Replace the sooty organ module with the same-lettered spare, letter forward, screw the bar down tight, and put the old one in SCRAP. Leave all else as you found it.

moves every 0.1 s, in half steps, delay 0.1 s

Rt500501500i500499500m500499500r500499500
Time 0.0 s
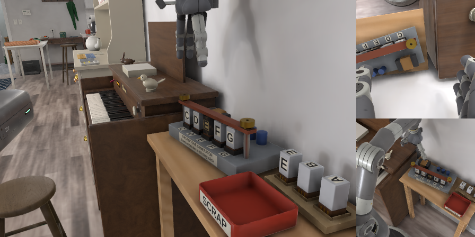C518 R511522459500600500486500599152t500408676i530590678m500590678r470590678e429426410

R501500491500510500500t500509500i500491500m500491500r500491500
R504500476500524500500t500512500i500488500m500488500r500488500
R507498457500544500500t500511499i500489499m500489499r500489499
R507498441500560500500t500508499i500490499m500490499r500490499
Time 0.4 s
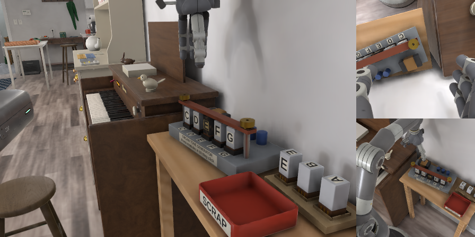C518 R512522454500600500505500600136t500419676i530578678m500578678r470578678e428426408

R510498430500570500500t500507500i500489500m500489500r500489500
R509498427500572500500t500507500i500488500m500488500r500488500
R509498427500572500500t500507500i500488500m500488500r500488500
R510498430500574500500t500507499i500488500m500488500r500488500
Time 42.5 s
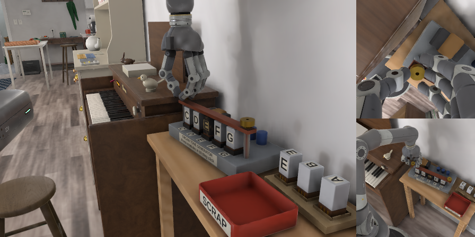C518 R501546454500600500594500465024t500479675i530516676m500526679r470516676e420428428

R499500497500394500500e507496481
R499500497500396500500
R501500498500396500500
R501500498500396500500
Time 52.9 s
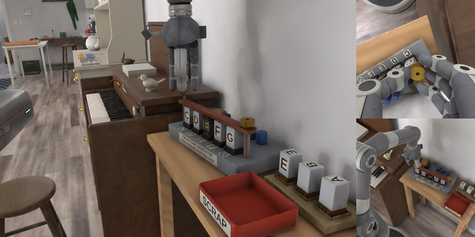C518 R501541446501600500527500596023t500479675i530513676m500526679r470515676e421423413

R492500454502594501500
R493498455500594500500
R493500455499594502500e483496504
R492500457499592502500
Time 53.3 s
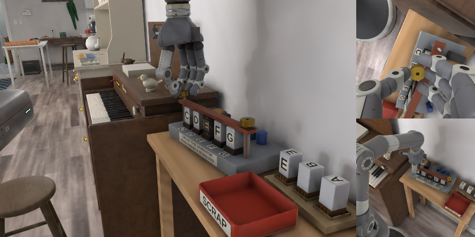C518 R500540437500600500579500562023t500479675i530513676m500526679r470515676e418422412

R492500457500592500500
R493498455498594499500
R492500454500594500500
R492500457500592500500
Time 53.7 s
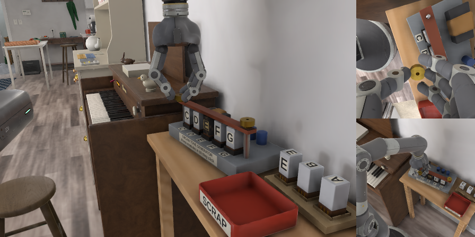C518 R498541426500600500599500485023t500479675i530513676m500526679r470515676e415421412

R492500454500592500500
R493500455500592500500
R493514460500588500500
R494530465497576501500
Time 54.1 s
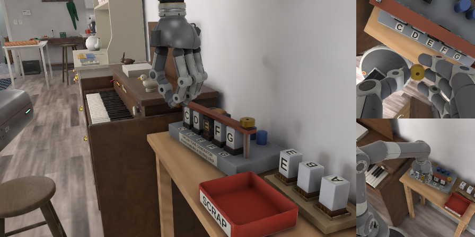C518 R496542417500600500566500425023t500479675i530513676m500526679r470515676e413420411

R496556476497550501500
R499576490500522500500
R499584497
R498584499e546528532
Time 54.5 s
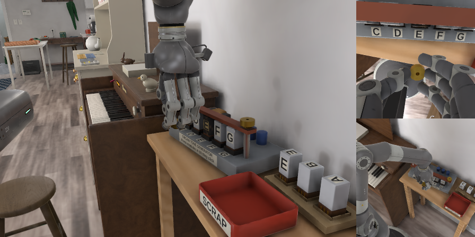C518 R496557413499600500547500412023t500479675i530513676m500526679r470515676e421424416

R500578500
R500568500
R500548500
R500528500
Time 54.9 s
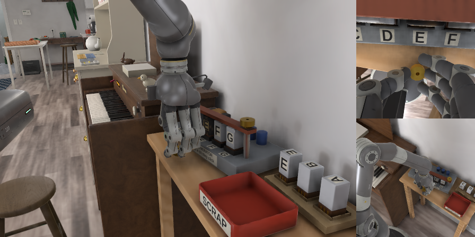C518 R496572413499600500547500412023t500479675i530513676m500526679r470515676e430430421

R500510500
Rt500508498m500484495
hold
R500500500
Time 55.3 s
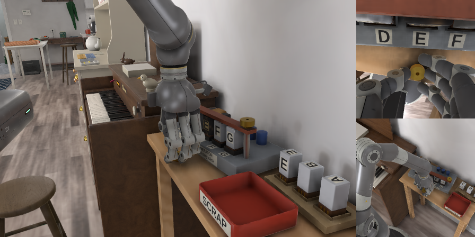C518 R496573413500600500547500412023t500479676i530513676m500526679r470515676e431431421

R500500500500502500500t500507498m500488497
Rt500502499m500496499
R500498500t500499500i500501500m500501500r500501500
Rt500498500i500503500m500502500r500502500
R500494500t500497500i500504500m500503500r500504500
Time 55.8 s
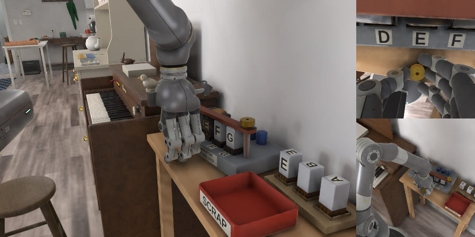C518 R496573413500600500546500411026t500478676i530513676m500527679r470515676e431431421

R500484500t500496499i500505500m500504499r500505500
R500476500t500488500i500516501m500510499r500514501
R500482500t500482500i500523502m500515499r500521502
Rt500484500m500510499r500519501
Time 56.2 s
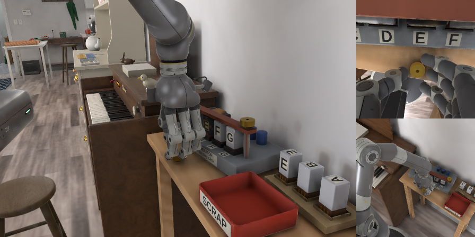C518 R496570413500600500546500411039t500471676i530523677m500534679r470524677e428429420

Ri500512501r500512501
Ri500505500
Ri500503500r500503500
Rt500492502i500513502m500507502r500513502
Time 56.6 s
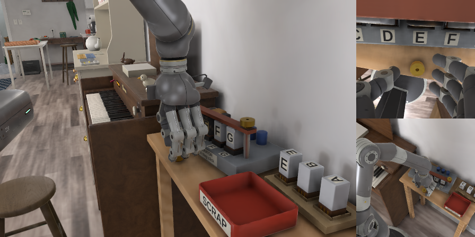C518 R496570413500600500546500411060t500458676i530539678m500541678r470539678e428429420

Rt500476505i500537501m500523504r500537502
Rt500460503i500565491m500534503r500565491
Rt500457498i500564483m500541498r500564483
Rt500470496m500529496r500541484
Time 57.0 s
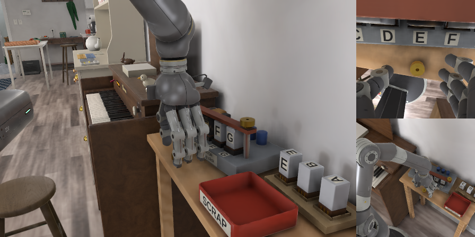C518 R496570414500600500546500411099t500439680i530574680m500561682r470575681e428429420

Ri500521487r500520487
Rt500492497i500513490r500513490
hold
R498496499t500501499i500506495m500496500
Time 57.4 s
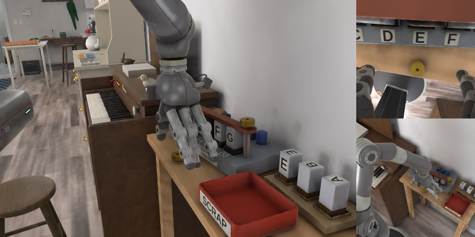C518 R496570414500600500546500411152t500409677i530621660m500590678r470621660e428429420

R498474499t500511500m500488500
R500446500t500512500
R500422500t500511499m500490499
R503408499t500508499m500490499r500501499
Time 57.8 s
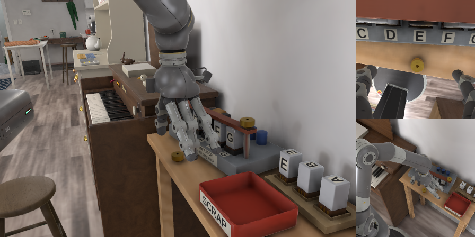C518 R496561413500600500546500411136t500419677i530625657m500578679r470624658e422425417

R505406503500508500500t500507500m500489500
R509414508500522500500t500506500m500488500
R521444519499552502500t500507500m500488500
R535476527499578502500t500507500m500488500
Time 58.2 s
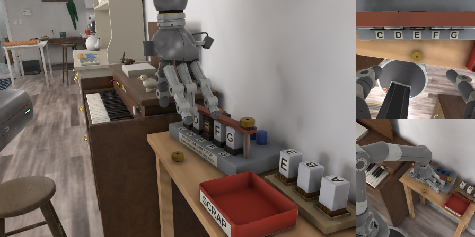C518 R497542415501600500534500406115t500427676i530625657m500565678r470623658e414421414

R540496533499590502500t500508499m500488500
R539500532500592500500t500508499m500488500
R537500531500592500500t500509500m500488500
R539500532500592500500t500509500m500488500
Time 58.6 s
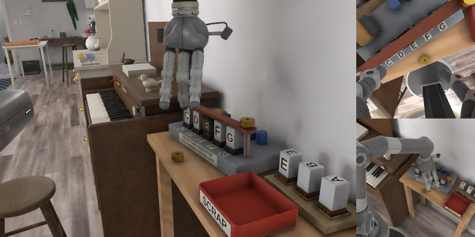C518 R506540422500600500467500406092t500435676i530625657m500551678r470623658e419426425

R540502533501590498500t500510500m500489500e523536560
R537506531501586498500t500510500m500495500
R525522521501560498500t500509500m500496500
R513536509500530500500t500511500
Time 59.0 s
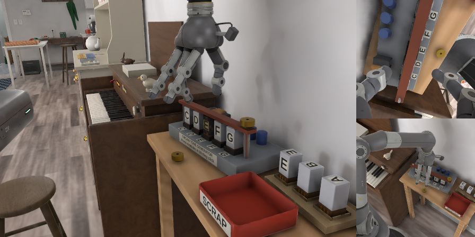C518 R514541429500600500416500446071t500446676i530625657m500540678r470623658e424434437

R504526500500510500500t500512500
Rt500501500m500497500
Rt500504499i500496503m500491498r500499500
Rt500501500i500500499m500499500r500501498
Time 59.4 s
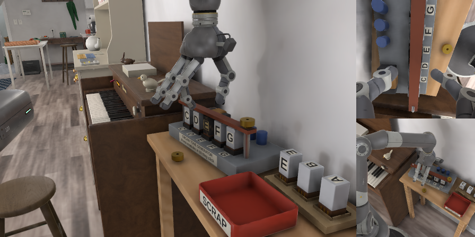C518 R515546429500600500411500454060t500454676i530625657m500538678r470623658e426436438

R500502500t500506499i500498501m500495499r500501499
R500512500t500507500i500503498m500495501r500505496
R500524500t500512500i500502499m500489500
R501528498t500511501m500489501
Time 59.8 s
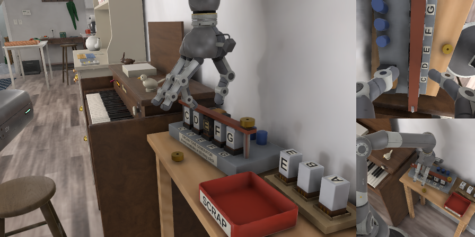C518 R515547429500600500412500453051t500458675i530623658m500532677r470621661e426436438

R500524500t500511500m500489500
R500514500t500512500m500495500
Rt500512500m500495500
Rt500501500m500497500
